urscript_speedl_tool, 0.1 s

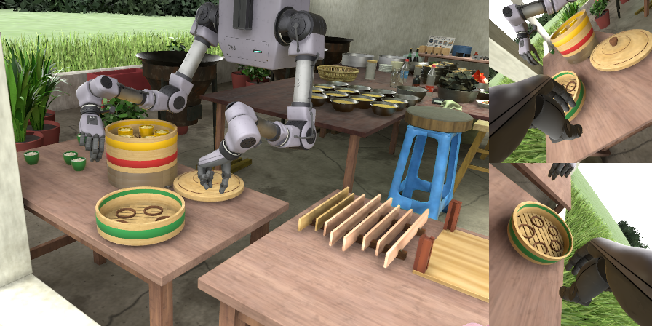R -481 526 1406, -16 98 -13, 50 -3 -86, 32, tips 15 23 124, 23 70 125, 5 70 125, -11 40 66, -27 37 60. L -60 532 1216, -2 100 0, 79 2 -61, 35, tips 15 -21 125, 23 -71 125, 5 -71 126, -11 -40 66, -27 -38 59. Base. Camera 711, 2 35 94, 100 -5 0

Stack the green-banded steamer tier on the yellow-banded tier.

speedl(in_tool([0.110, 0.141, 0.080, -0.09, -0.26, -0.50]), a=5) # right
rq_move(170) # right
set_thumb([0.000, 0.000, 0.000]) # right
set_index([0.000, 0.000, 0.000]) # right
set_middle([0.000, 0.000, 0.000]) # right
set_ring([0.000, 0.000, 0.000]) # right
set_little([0.000, 0.000, 0.000]) # right
speedl(in_tool([-0.159, -0.137, 0.114, 0.01, -0.53, 0.10]), a=5) # left
rq_move(184) # left
set_thumb([0.000, 0.000, 0.000]) # left
set_index([0.000, 0.000, 0.000]) # left
set_middle([0.000, 0.000, 0.000]) # left
set_ring([0.000, 0.000, 0.000]) # left
set_little([0.000, 0.000, 0.000]) # left
set_base([0.000, 0.000, 0.00])
